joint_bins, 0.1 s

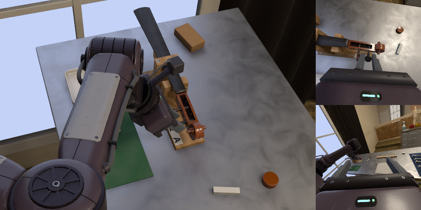R joints 34 40 0 132 -64 16 -84, 412 -38 390, 22 97 -9, 95 -23 -23, 110. L joints 97 9 99 114 62 -30 28, 294 658 88, 32 48 -82, 83 -55 1, 21. Torso joints 708. Camera 537 186 832, -32 52 -80, 81 58 6

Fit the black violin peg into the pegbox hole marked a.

128 128 128 128 128 128 128 255 128 128 128 128 128 128 128 83 128
